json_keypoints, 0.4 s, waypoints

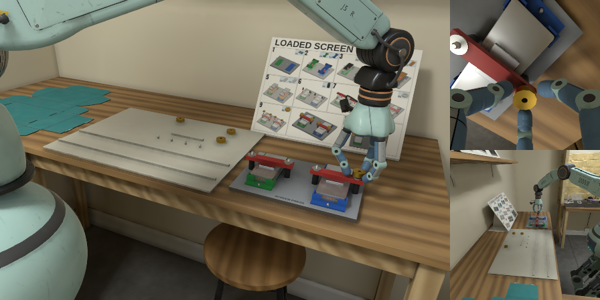R 446 -477 67, 0 -1 -100, 19 -98 1, 32, tips 0 -24 147, 21 12 146, -21 12 146. Base. Camera -289 -496 424, 83 37 -42, 42 -91 3
{"arm": {"points": [445.8, -476.6, 186.7, 441.2, -451.7, 66.5, 451.3, -503.1, 66.9], "thumb": [0.0, -24.1, 146.6], "index": [21.0, 12.1, 146.5], "middle": [-21.0, 11.9, 146.3]}, "base": [0.0, 0.0, 0.000]}

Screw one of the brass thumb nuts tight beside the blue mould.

{"arm": {"points": [445.5, -476.6, 186.5, 422.9, -465.5, 66.3, 469.4, -489.7, 66.8], "index": [21.2, 12.1, 146.4], "middle": [-21.2, 12.1, 146.3]}}
